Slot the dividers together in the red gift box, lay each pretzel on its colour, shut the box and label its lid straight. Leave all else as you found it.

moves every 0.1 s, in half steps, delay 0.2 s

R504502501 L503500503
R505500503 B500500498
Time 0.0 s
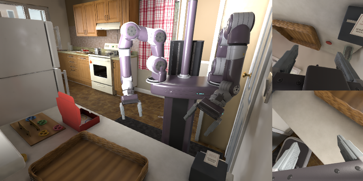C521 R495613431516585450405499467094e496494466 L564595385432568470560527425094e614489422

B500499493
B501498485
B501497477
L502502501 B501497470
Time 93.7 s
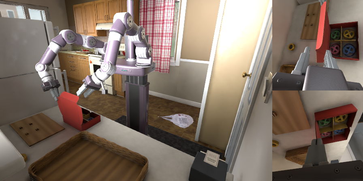C521 R371601466542586470558500581001e384501526 L423582440432572511554540574038e486482476

L503514481525496469496
L508522490525496469500
L512530499525496469496
L510534508521498476500
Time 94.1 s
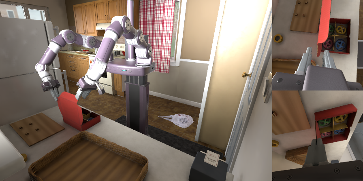C521 R371601466542586470558500581001e384501526 L423584435446581522558517579030e484486473

L510534516515498484500
L512526524510498491500
hold
hold
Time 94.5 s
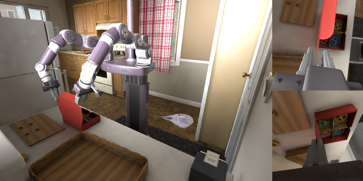C521 R371601466542586470558500581001e384501526 L423588432458586530558500581026e480495470

hold
R516506515
hold
R516506515 L514514525
hold
L517514527
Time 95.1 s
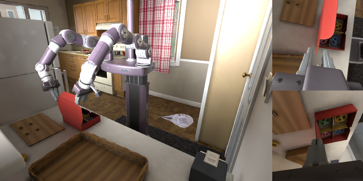C521 R371601466542586470558500581001e384501526 L423589432458586530558500581026e480496469

hold
hold
L516524533506498499497
L515536537506496499496
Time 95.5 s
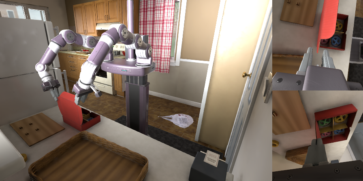C521 R371601466542586470558500581001e384501526 L423588432458586530558500581026e480496469

L512556538
L508568533
L507564527
L508546523
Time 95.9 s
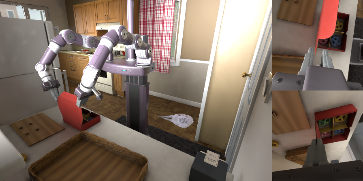C521 R371601466542586470558500581001e384501526 L423597435458585530557499582022e479500468

L509528520502500500500
hold
hold
L512506524504500499496
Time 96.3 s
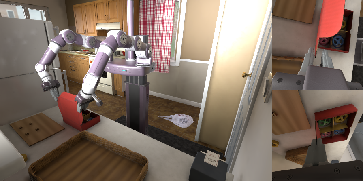C521 R371601466542586470558500581001e384501526 L422603435457586529557500582022e478504468

hold
L512508522506500499496
hold
L514508523504500499496
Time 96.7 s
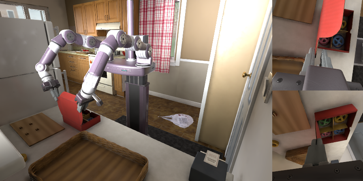C521 R371601466542586470558500581001e384501526 L422602435457586529557500582014e478503468

hold
L512508524506500499497
hold
L512510522504500499497
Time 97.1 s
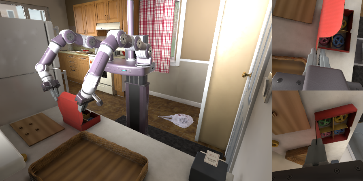C521 R371601466542586470558500581001e384501526 L422602435457586529557500582004e478503468

R516506515498502499500 L512510522500496502500
R516506515492504502500 L511508518495490505500
R521504519487514505500 L511504520488482511500
R525506525483524506500 L515506527485474514500
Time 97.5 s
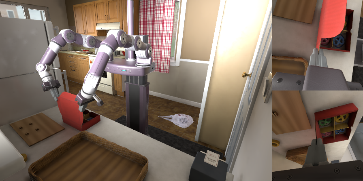C521 R371602466540586468559502581001e385501526 L422603435456585528555501584001e478503468

R527506526479530507500 L518510531485470516500
R527508524479532505500 L518512531486468518500
R527508524480534503500 L516514531488466517500
R527510524480532503500 L516514533490466517500
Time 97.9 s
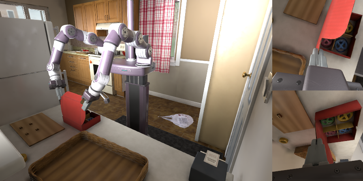C521 R375602472526582449574517565001e386492531 L425603440443582507535516592001e481494472

R526510522481530505500 L514514534492468516500
R524510521482530502500 L512514532492468516500
R523510517484532500500 L509514529496468516500
R520508514484536496500 L506514525499464515500
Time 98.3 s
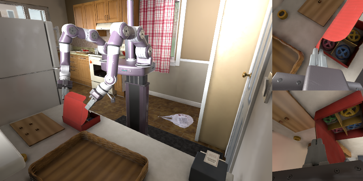C521 R378604476509574433587527542001e388493533 L428605444434574484507526596001e481494477

R520508514486536493500 L506514523501464514500
R519508510487536491500 L503514522501464514500
R517508510487536489500 L503512520504464516500
R517508510487536489500 L501512520506464515500
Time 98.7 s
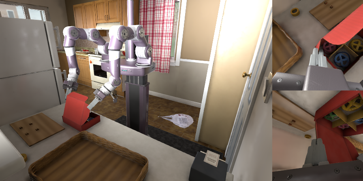C521 R381605478492566425595527514001e391497530 L429606448433565466479527594001e478499481

R516508508487536489500 L500510518506462515500
R516508506489536488500 L500510516508462515500
R516508504488536486500 L498510515508462515500
R516508504488536486500 L498508515510464514500
